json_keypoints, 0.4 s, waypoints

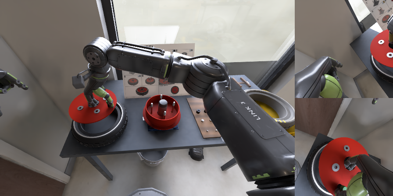R 438 147 157, -9 -31 -95, 29 90 -32, 48, tips 15 16 124, 24 82 125, 6 76 125, -10 43 56, -22 42 51. L 400 406 251, 0 0 -100, -100 1 0, 71, tips 15 12 123, 16 -105 124, 6 -44 74, -10 -40 66, -21 -39 60. Base. Head -4 45. Camera 103 -3 523, 70 -5 -71, -7 -100 0
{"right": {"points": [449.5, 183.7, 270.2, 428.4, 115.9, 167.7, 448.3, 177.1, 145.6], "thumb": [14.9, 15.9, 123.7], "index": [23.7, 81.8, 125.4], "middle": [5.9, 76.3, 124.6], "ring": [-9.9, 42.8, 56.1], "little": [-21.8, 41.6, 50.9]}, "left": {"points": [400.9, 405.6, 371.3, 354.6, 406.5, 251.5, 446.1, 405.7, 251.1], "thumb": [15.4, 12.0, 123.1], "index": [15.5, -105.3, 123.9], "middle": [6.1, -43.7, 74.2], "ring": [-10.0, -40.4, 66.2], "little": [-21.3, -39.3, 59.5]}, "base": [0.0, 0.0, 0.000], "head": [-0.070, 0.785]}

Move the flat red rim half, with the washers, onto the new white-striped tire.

{"right": {"points": [449.9, 180.6, 211.4, 428.7, 121.8, 105.6, 444.5, 170.1, 89.1], "thumb": [16.9, 24.9, 123.7], "index": [23.5, 74.7, 125.5], "middle": [5.4, 72.0, 123.3], "ring": [-10.1, 42.3, 55.9], "little": [-21.1, 40.8, 51.6]}, "left": {"points": [400.9, 406.9, 370.9, 354.5, 407.9, 251.1, 446.2, 407.1, 250.7], "thumb": [15.5, 12.4, 123.4], "index": [15.3, -104.6, 124.6], "middle": [6.1, -43.4, 74.4], "ring": [-10.1, -40.6, 66.4], "little": [-21.1, -39.3, 59.3]}}
